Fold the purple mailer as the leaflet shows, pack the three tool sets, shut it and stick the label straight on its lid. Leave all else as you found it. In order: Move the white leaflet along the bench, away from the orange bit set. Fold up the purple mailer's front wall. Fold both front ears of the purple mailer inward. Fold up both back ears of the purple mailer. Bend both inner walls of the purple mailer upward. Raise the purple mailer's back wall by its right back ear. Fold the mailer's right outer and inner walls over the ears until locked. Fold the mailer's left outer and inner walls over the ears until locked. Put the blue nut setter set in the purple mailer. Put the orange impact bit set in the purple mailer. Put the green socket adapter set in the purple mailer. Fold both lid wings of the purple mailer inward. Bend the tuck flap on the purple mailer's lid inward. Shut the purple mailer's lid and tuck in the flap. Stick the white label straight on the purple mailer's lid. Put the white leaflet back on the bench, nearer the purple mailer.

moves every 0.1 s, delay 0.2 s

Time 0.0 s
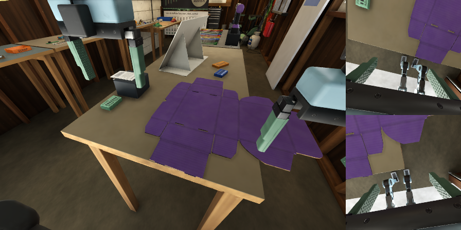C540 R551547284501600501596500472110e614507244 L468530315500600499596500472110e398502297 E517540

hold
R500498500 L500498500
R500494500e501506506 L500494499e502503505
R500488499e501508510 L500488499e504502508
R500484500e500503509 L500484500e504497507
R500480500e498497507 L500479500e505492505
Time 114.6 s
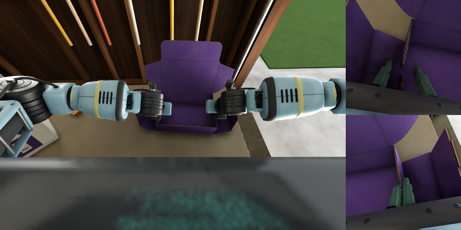C556 R544625344501586551600500498002e612548296 L484626344503587550600500494048e408561305 E500556

hold
L500501501
hold
hold
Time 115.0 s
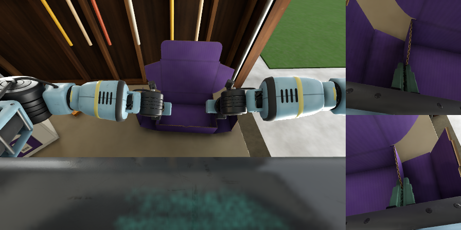C556 R544625344501586551600500498002e612548296 L483626344503586550600500494003e408561305 E500556

R501507500498500501524
hold
hold
R500500500499500500500
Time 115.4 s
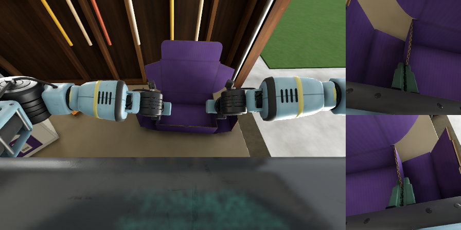C556 R544626344501586551600501498010e612549296 L484626344503586550600499494003e407561305 E500556

R500492495 L499503499
R500479487500501500500 L500507500
R500470481500502500500 L500511500
R500468479e507482495 L499516500
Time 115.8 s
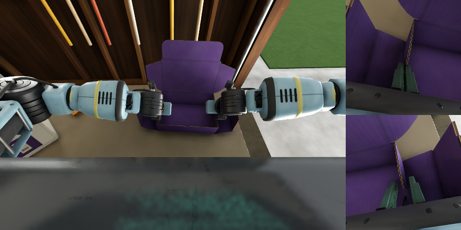C556 R544626344500587549600501498026e612548296 L484626344503586550600500494003e407562304 E500556

R500468480499501500500 L499517500
R499468481499501500500 L499515499
R499474485 L499509499
R500488493500501499500
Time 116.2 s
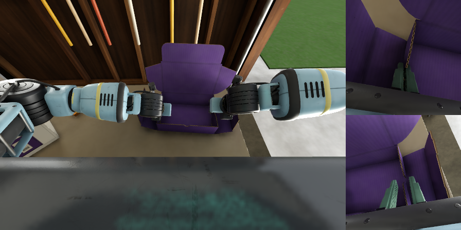C556 R544612335501587549600501496026e616541294 L484628344504586550600499495003e408563304 E500556

hold
hold
R500500501
hold
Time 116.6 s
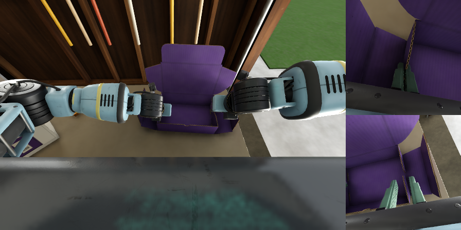C556 R544605331502587549600501494026e617538293 L484629344504586550600499494003e408563304 E500556

hold
R500501500
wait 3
R510493507488498509540e521504480
R521484513477497518540e534511465
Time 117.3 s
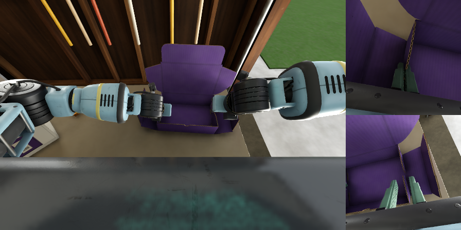C556 R544605331502587549600500494026e617539293 L484629344504586550600499494003e408563304 E500556

R528480516473496525540e532518464
R527484514472495527540e520525474
R524494511478494532540e515529476
R517511507491496538500
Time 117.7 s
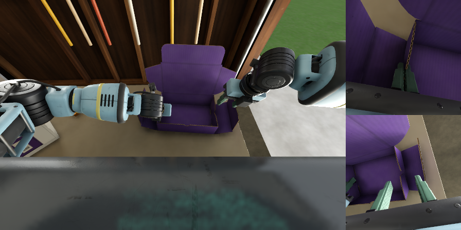C556 R551601335482595524598520495057e627543282 L484629344504586550600499494003e407563304 E500556

R513532503500499535500
R506544502503501523500
R500541502502501512500
R498523501501500505500
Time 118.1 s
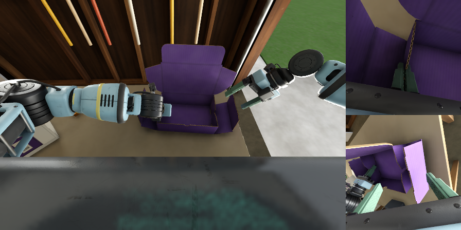C556 R559605338437578504578563493097e633555270 L484629345504586550600499494003e407563304 E500556

hold
hold
hold
hold
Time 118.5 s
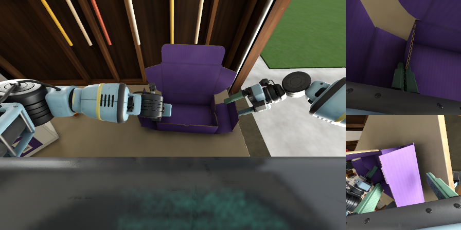C556 R560615338429570505570572494097e633561268 L484629344504586550600499494003e408563304 E500556

R490507501
R481510502
R476502502
R477489502
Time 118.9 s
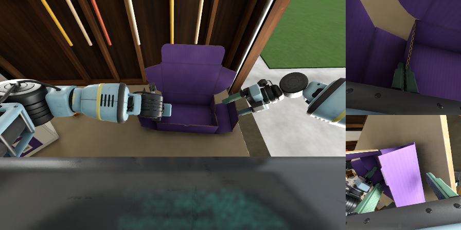C556 R557617338429570505570571495097e633561269 L484629345504586550600499494003e408563304 E500556

R476482502500499501500
R471483502500499503500
R467488502e492499513
R468494502500500504500e491501513
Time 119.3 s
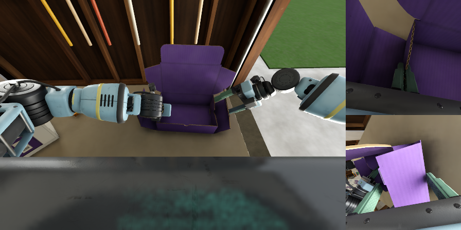C556 R548612339430571505571571495098e630562273 L483629345504586550600499494003e407563304 E500556

R478500501
R490505501
hold
R499499501500500502500
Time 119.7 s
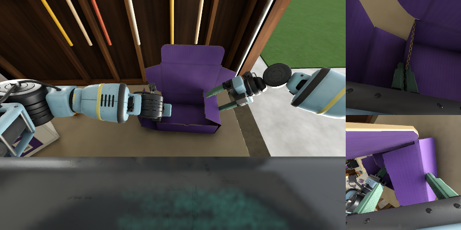C556 R539609339428569505569572495098e628561278 L484629344504586550600499494003e408563304 E500556

hold
hold
R501502500500500500462
R503504500
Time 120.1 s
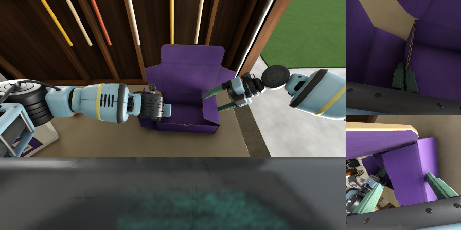C556 R539609339427568505568573495098e627561278 L484629344504586550600499494003e408563304 E500556

R505509500500500496500
R506512500499500490500
R502512499498500482500
R499511500499500475500
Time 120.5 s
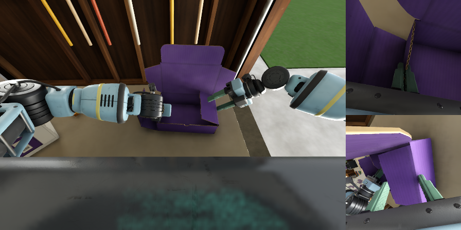C556 R540611339430571505571570495060e627562278 L483629344504586550600499494003e408563304 E500556

R497516501505504473500e486482523
R497521502513508472500
R499525503518508473500
R499524505520506473500
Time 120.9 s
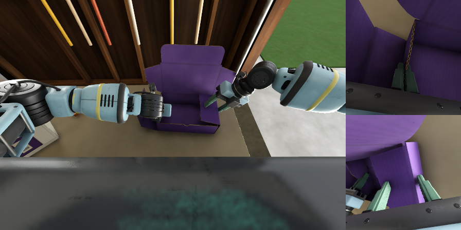C556 R541617339459591511591542494060e623556285 L484629344504586550600499494003e408563304 E500556

R500520505516504479500
R500512504508502489500
hold
hold
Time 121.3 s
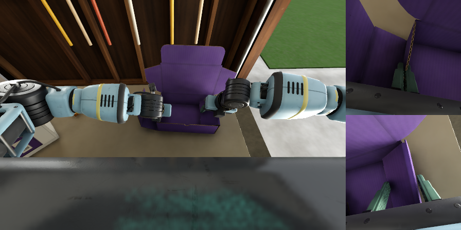C556 R540624341491592538599513493060e615556292 L484629344503586550600499494003e408563304 E500556

hold
R506505500504500494466
R510509501509500488500
R511509501512500486500
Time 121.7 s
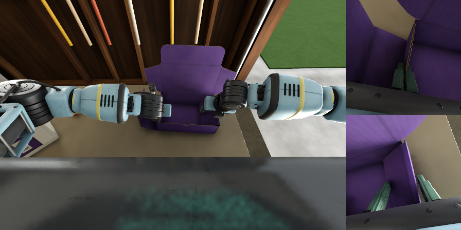C556 R540625341493592539599511493060e614557293 L484629344503586550600499494003e408563304 E500556

R511507501511500486500
R508505501507499491500
R505505501502500496495
R505505501
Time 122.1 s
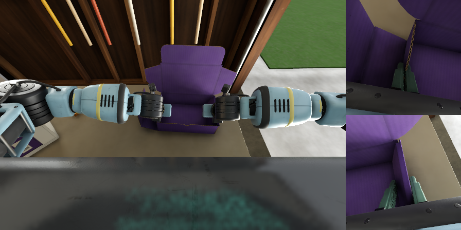C556 R543627341508584553600494495030e611559295 L484629344503586550600499494003e408563304 E500556

hold
R506505501499501498490
R511506500499501499500
R516507500499502498490
R515507500499502497490
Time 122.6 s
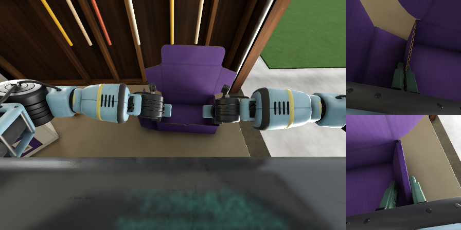C556 R543627341507584555600495495027e611560295 L484629344503586550600499495003e408563304 E500556

R512507501499502496490
R510507501499502496490
R510507501499502495490
hold
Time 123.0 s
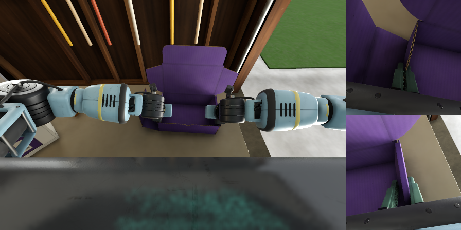C556 R545627341504583555600498496022e614559293 L484629344503587550600500495003e409564305 E500556

hold
hold
R509504501
R509500501
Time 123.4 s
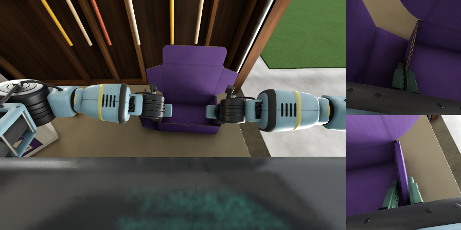C556 R545627341504583555600498496020e614559292 L484629344503587550600500495003e409564305 E500556

R509500502499502495490
hold
R507501502499502496500
hold
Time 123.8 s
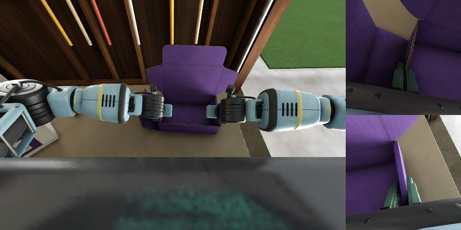C556 R546626341505584555600497496015e614559292 L484629344503587550600500495003e409564304 E500556

R505502502
hold
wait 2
R505502501499501497490
hold
